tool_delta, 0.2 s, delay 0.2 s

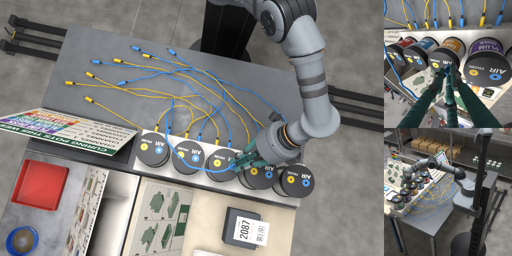R 165 828 61, -46 85 -26, 76 52 39, 17. Base. Camera 1058, 3 98 20, 100 -3 0

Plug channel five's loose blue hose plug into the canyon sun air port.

R501500496498502500512 B500500500
